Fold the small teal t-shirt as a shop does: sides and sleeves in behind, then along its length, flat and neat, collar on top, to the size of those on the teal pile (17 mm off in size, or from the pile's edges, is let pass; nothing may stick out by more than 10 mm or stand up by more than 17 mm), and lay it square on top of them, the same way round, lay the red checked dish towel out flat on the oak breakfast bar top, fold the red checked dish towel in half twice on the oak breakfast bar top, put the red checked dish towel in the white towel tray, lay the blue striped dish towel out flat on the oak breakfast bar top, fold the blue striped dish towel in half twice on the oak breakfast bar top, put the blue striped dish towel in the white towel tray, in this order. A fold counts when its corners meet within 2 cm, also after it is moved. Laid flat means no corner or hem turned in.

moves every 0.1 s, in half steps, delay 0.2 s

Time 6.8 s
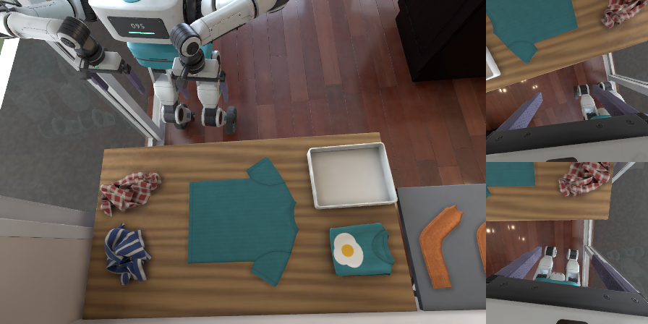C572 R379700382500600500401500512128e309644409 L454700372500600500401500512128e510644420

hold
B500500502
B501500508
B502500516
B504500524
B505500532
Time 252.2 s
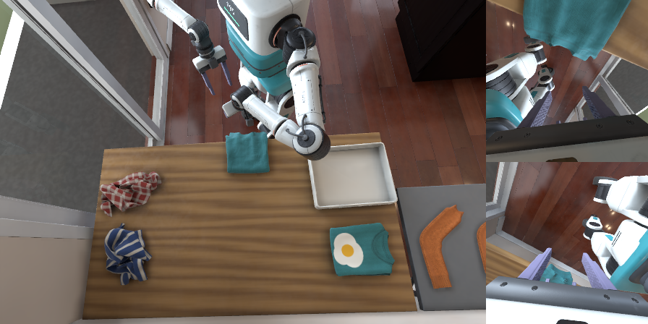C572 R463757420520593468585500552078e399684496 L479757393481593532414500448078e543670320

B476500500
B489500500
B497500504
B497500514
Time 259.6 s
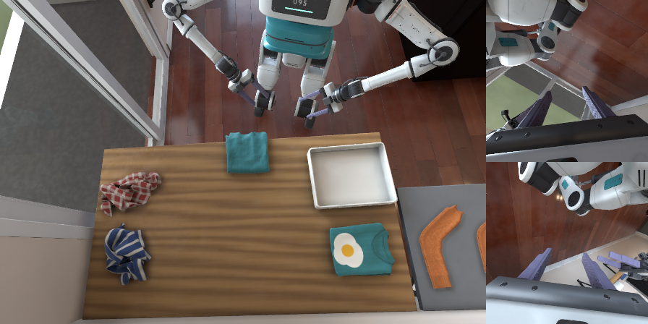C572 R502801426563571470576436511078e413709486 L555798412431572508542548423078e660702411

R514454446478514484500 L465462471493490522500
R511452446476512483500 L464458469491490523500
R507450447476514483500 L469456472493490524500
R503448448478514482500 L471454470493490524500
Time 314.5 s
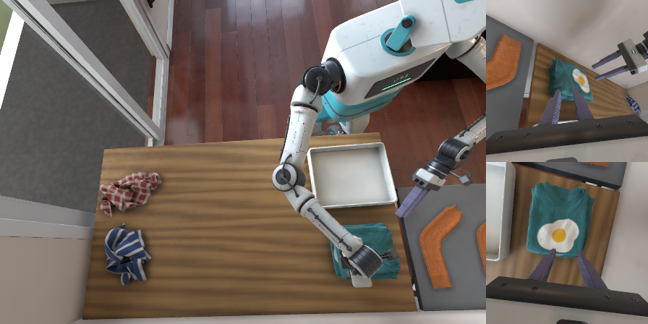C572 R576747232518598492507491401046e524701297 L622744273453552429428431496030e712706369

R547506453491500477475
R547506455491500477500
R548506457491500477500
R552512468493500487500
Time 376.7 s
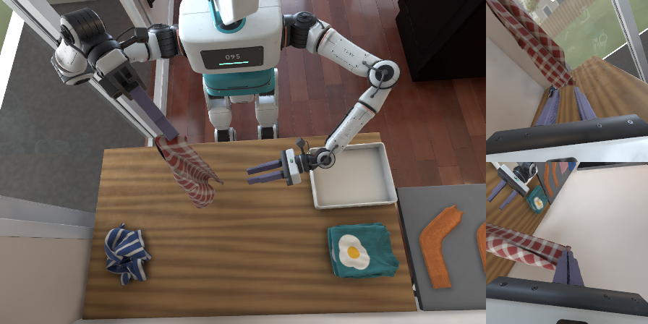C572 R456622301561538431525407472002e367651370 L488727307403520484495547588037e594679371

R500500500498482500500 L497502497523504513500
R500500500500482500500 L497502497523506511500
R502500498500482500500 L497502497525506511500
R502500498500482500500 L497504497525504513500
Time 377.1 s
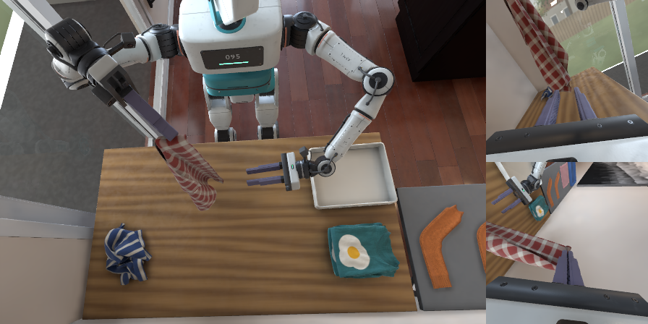C572 R456622301570537440528407476002e367654368 L488727306401513491495530595037e590682367

R500500500500482500500 L497502497523504513500
R500500500500482500500 L497502497523504511500
R500500500500482500500 L497500497521504512500
L498500498514504507500
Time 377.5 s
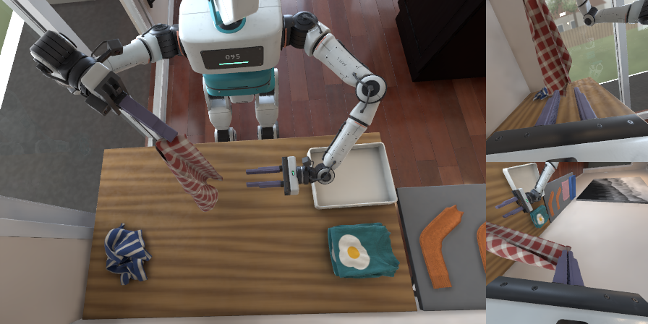C572 R456622301579537452532407481002e369657365 L487728305400504497498508600037e585687363

hold
L500500502
hold
hold
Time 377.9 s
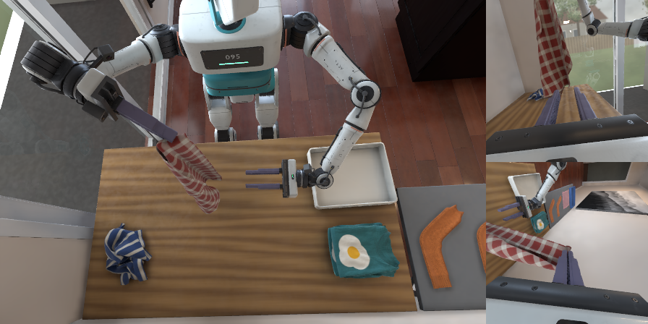C572 R456622301582537457533407482002e370657364 L486728305400500500500500600037e584688362

hold
hold
R500500498
hold
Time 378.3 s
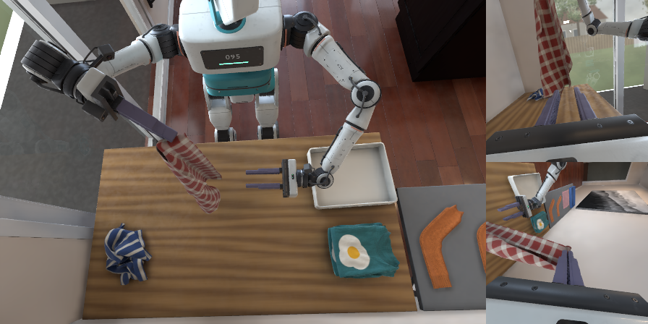C572 R456622301582537457533407482002e370657364 L487728305400500500500500600037e584688362

hold
hold
hold
hold
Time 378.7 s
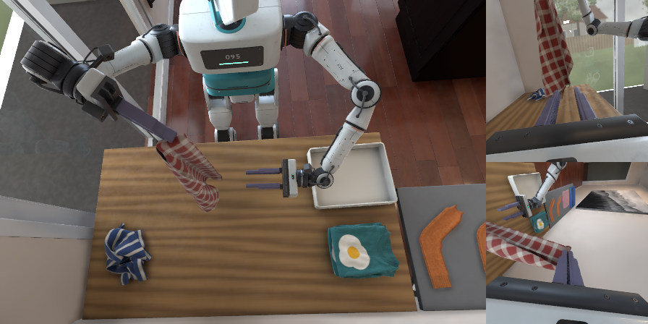C572 R456622301582537457533407482002e370657364 L487728305400500500500500600037e584688362

hold
hold
hold
hold
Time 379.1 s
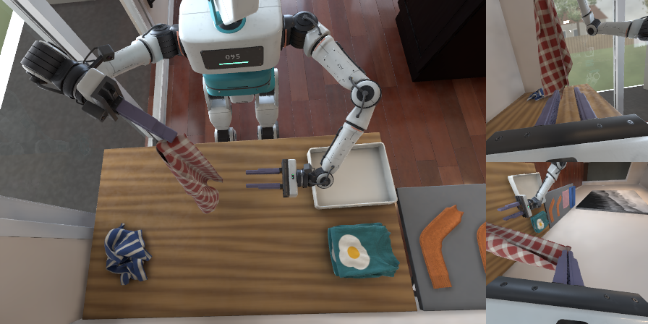C572 R456622301582537457533407482002e370657364 L487728305400500500500500600037e584688362

hold
hold
hold
hold
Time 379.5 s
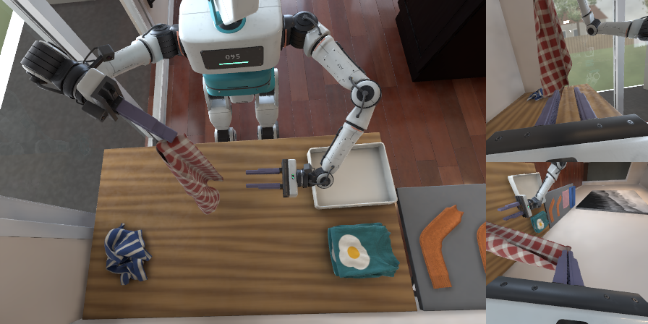C572 R456622301582537457533407482002e370657364 L487728305400500500500500600037e584688362

hold
hold
hold
hold
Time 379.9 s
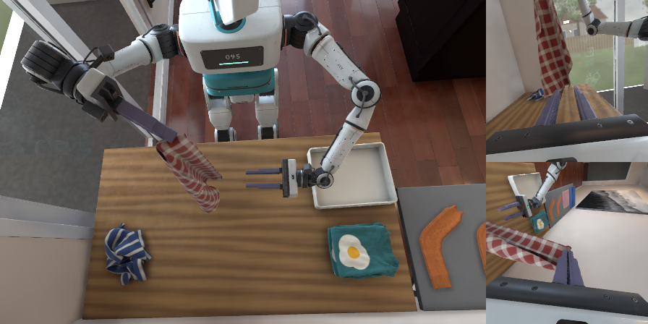C572 R456622301582537457533407482002e370657364 L487728305400500500500500600037e584688362

hold
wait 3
L464500502500498500497
L430502505
R498500500 L418502508500498500500
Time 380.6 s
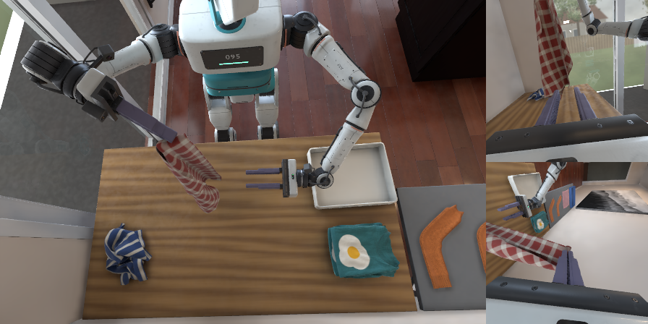C572 R456622301582537457533407482002e370657364 L486728305400500499499500600037e584688362

L421500505
L433500503500498500500
L445502500e469502482
L451500499
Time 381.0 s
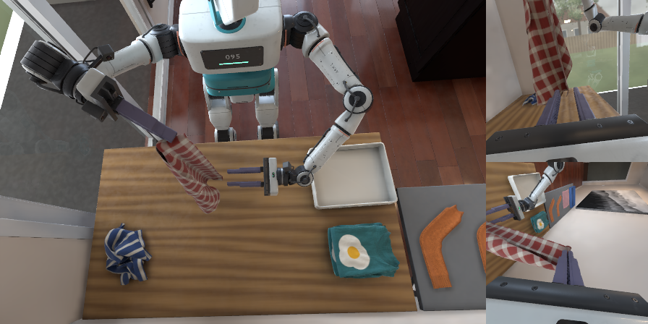C572 R456622301582537457533407482002e370657364 L468728306400500499499500600034e578691358

L454498498
L471500500500498500497
L492500500
hold
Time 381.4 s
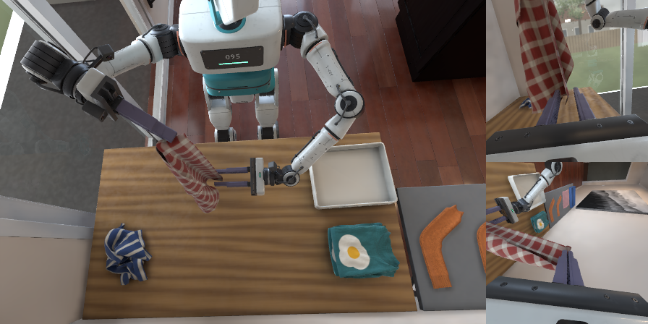C572 R456622301582537457533407482002e370657364 L457728306400500498498500600034e571692354

L502500500500500500485
hold
L500500500500500500484
hold
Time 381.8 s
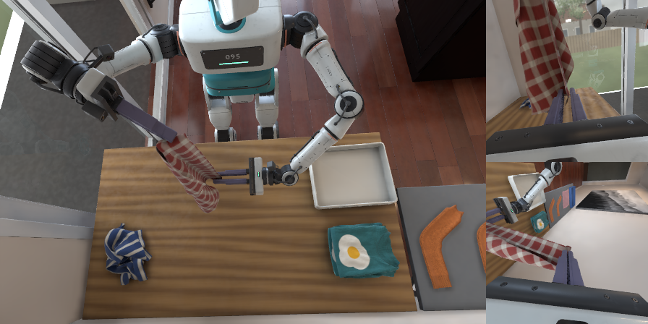C572 R456622301582537457533407482002e370657364 L457728306400500497497500600016e571692354

hold
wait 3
R491502498 L522490499491492498500
R482506494e491502506 L546480496483482496500
R480508494e488506509 L556474494479478497500
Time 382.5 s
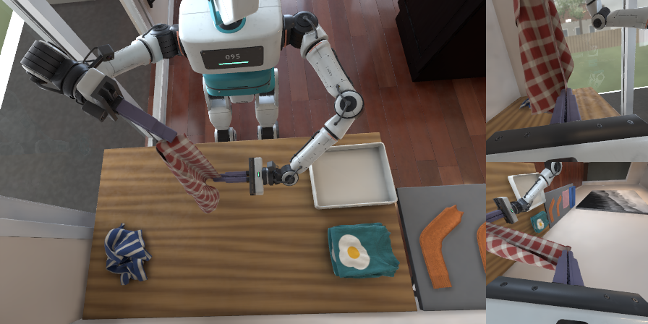C572 R456622301582537457533407482002e370657364 L457728306400500497497500600002e571692354

R482508494 L552474495479478497500
R480508492 L552476495479478497500
R480506494 L554476496479480497500
R480506494 L554476496479480497500
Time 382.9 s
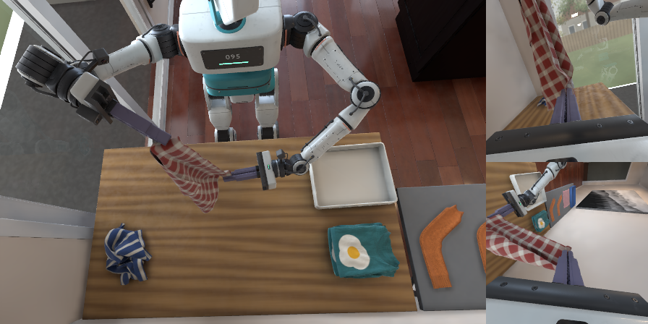C572 R452624300582537457533407483002e368658365 L468723305402502482482515597002e585690363

R480508494 L552476495479478497500
R480508494 L552476495477478497500
R480508494 L552476495477478499500
R482508494 L552476495479478498500
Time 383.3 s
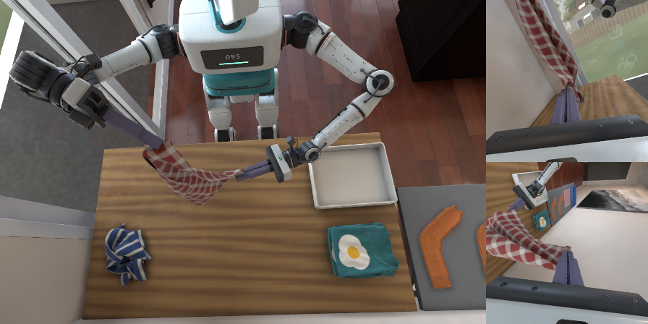C572 R447626298582537457533407482002e366660366 L482717304407500464466533588002e599694377

R482508492 L552474495481478496500
R481508490500500502500 L545470490479480490500
R483510489 L538466485480480484500
R487512489500502502500 L533462484483480481500
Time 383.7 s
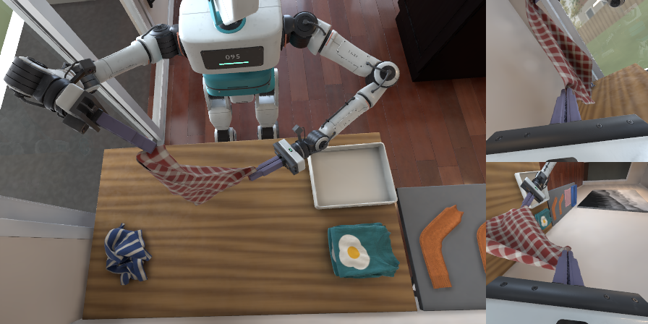C572 R443628296582537457533407482002e365662366 L493712302414496449453548575002e605699388

R487512487 L533462484483480481500
R485510487500502502500 L534462486482480482500
R485510489 L535464484482480482500
R485512489500502502500 L535462484483480481500
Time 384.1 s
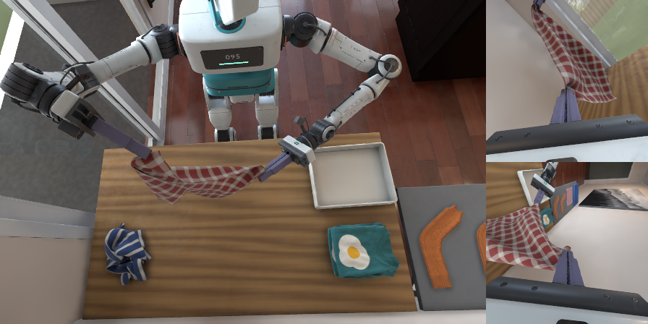C572 R440630294581538456534408482002e365663366 L500705299421500438451562562002e607700393

R485512487 L535462484483480481500
R485510489 L535462484482480482500e498518509
R487510489500502502500 L533462484482480482500e497516503
R487510489e497498505 L533462484483480481500e496510499
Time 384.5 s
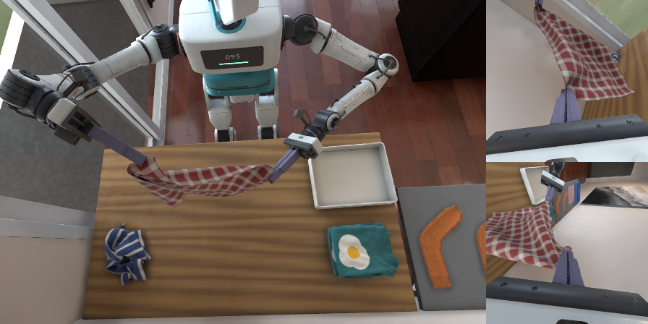C572 R437632291580539455535408481002e365664366 L508697296432502427454576545002e608705397

R487514487500502502500 L533462482483482481500e497498495
R486528483500502502500 L526472480491486479500e502482489
R487548476503502503500 L518482478501490477500e502466479
R488556472503502503500 L515488474507494478500e501460475
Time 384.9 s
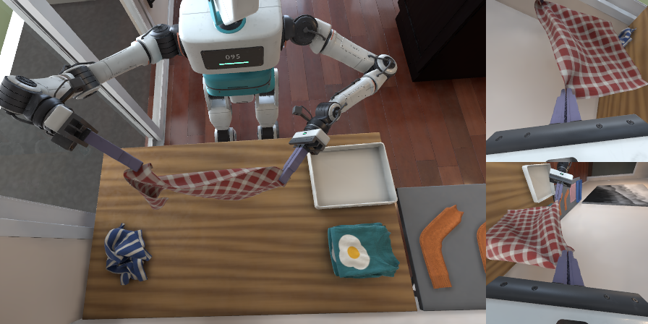C572 R434635289579540455535409480002e364664367 L515688292443501418460587528002e607706397

R488554474501502504500 L515488474507494478500
R488554474501502504500 L513488475507494476500
R488554474503502503500 L513488475507494476500
R488554474503502503500 L513488477507494478500
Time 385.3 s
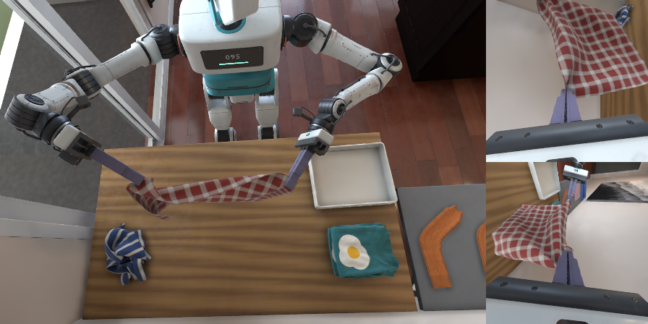C572 R431648283577543454537410478002e362670366 L519684286450514414476593529002e606697390

R488554474501502504500 L515488476507494478500
R488554474501502504500 L515486476507494476500
R488554474503502503500e498514500 L515486474507494476500
R488554474503502503500e500512498 L515486474507494478500
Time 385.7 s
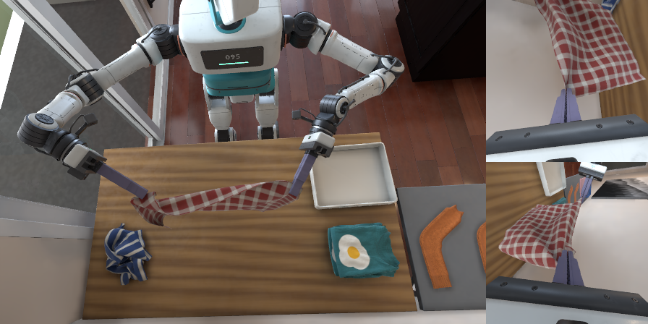C572 R428658277576546454539411476002e362674366 L522682281457525414490594533002e604693385

R488552474501502504500e501514496 L513488477505494478500
R488554474501502504500 L513488477505494478500
R488552476503502503500 L513488477505494478500
R493532485503502503500 L509492486505496487500
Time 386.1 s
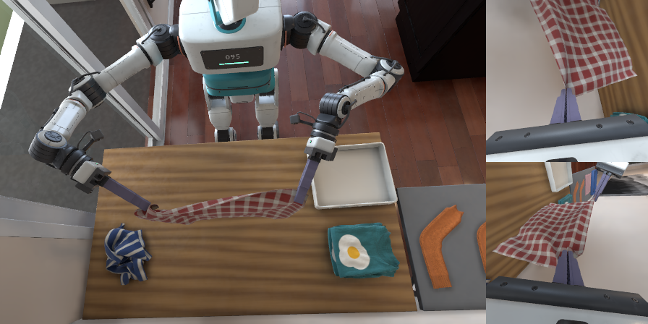C572 R426670272574548454541412474002e362677365 L525679276466537413505593537002e600687378

L503496497501498496500
hold
hold
hold
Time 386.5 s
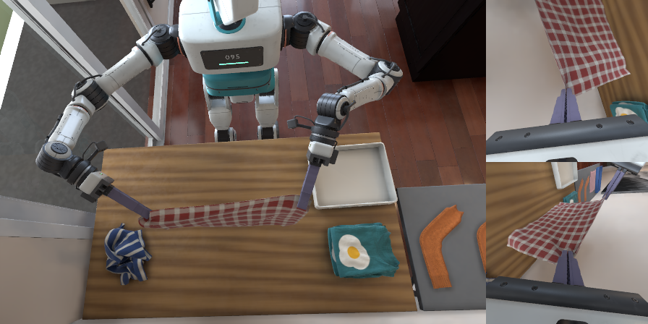C572 R424678268573550454542414473002e363680365 L526677273472543414513590541002e597683373

hold
L500500498
R500500500
L500500498
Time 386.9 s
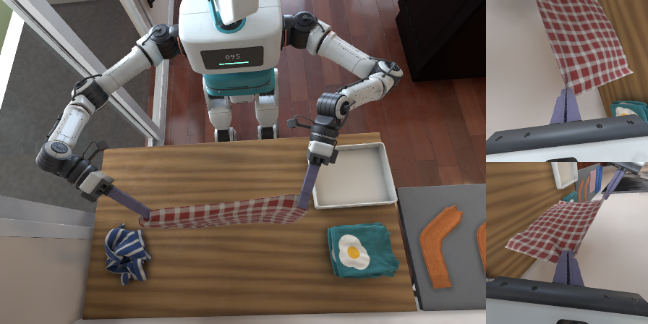C572 R424677268573550453542414473002e363679365 L526677273472542414513591540002e597683373

hold
hold
hold
hold
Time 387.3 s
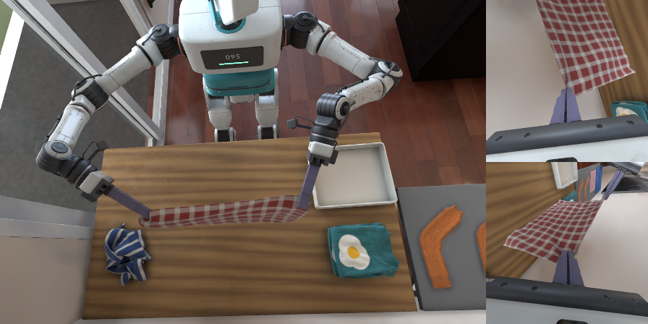C572 R424677268573550453542414473002e363680365 L526677272472542414513591540002e597683373

hold
hold
hold
hold
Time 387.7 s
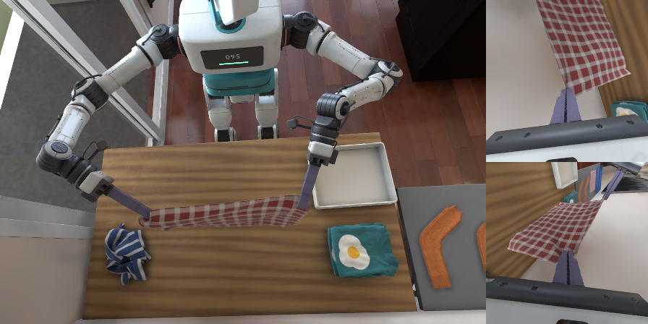C572 R424677268573550453542414473002e363680365 L526677272472542414513591540002e597683373

hold
hold
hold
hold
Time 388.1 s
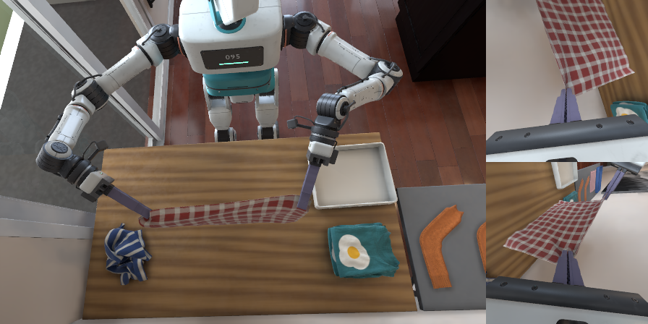C572 R424677268573550453542414473002e363680365 L526677272472542414513591540002e597683373

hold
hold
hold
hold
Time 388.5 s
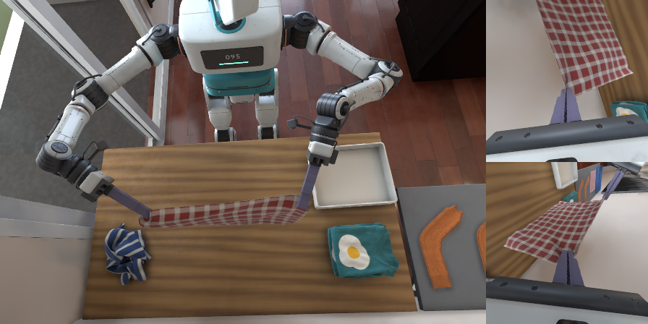C572 R424677268573550453542414473002e363680365 L526677272472542414513591540002e597683373

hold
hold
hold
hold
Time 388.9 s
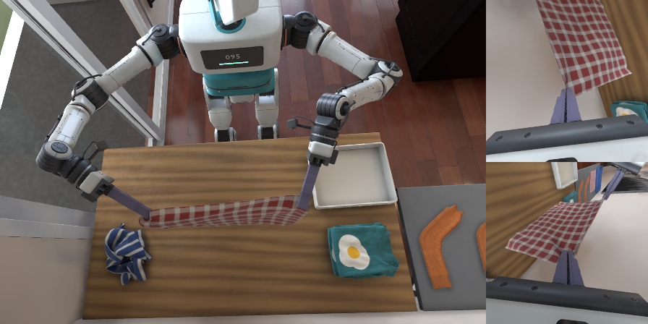C572 R424677268573550453542414473002e363680365 L526677272472542414513591540002e597683373

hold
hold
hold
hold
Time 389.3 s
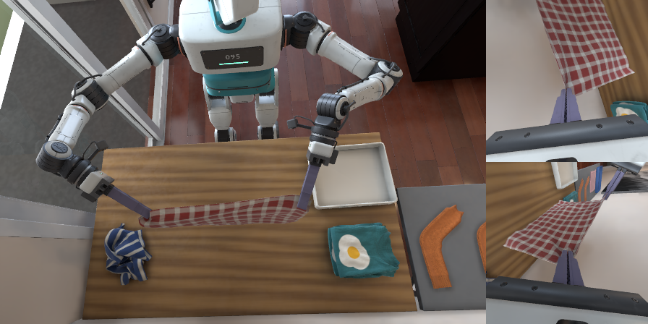C572 R424677268573550453542414473002e363680365 L526677272472542414513591540002e597683373

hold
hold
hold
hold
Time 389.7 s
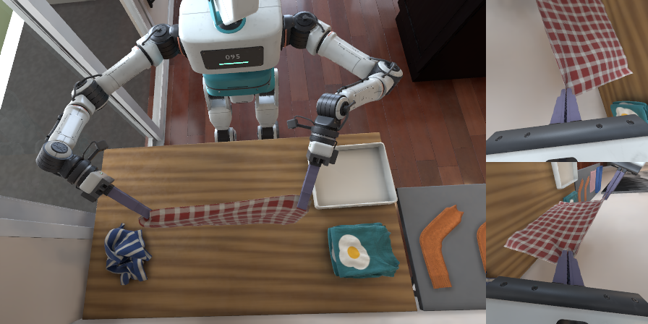C572 R424677268573550453542414473002e363680365 L526677272472542414513591540002e597683373

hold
R501512477498506498500 L503514477500498500500
R502526454497512497500 L504526454500496500500
R502534444498516498500 L502534444500494500500
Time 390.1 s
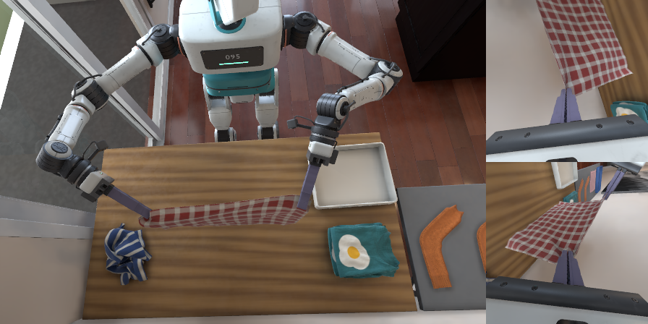C572 R424677268573550453542414473002e363680365 L526677272472542414513591540002e597683373

R500530445498516498500 L502532446500494498500
R498530447497516497500 L503528450500494498500
R500530447497516497500e513508487 L503530448500494500500
R500530447498516498500e517506484 L505532448500494500500
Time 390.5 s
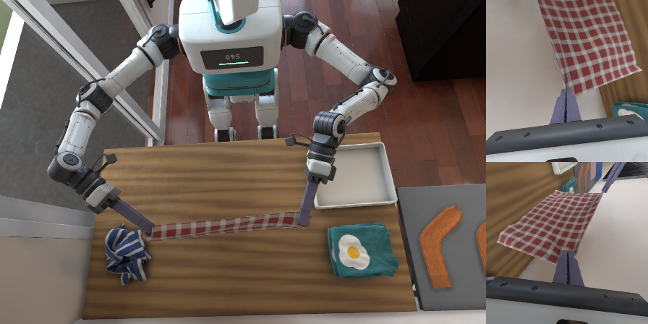C572 R425684257569548446538412470002e366682361 L527684261476542413511591541002e592686368

R500532453498514498500e515508486 L504532454500494500500
R500544480500510500500 L502542481
R496550511502504502500 L499550513502498500500
R497544540503500503500 L499546539506502499500
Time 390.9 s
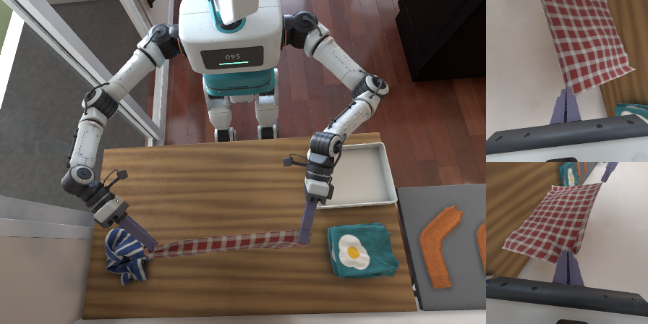C572 R425691246563546438532411468002e370685358 L528691250480543412510590542002e586689363

R496536556503500505500 L498536556508504498500
R495532562506500507500 L497532562508504498500
R496532564507500505500 L497532562508506498500e529500530
R497532562507500505500 L497534562508506498500e530498532
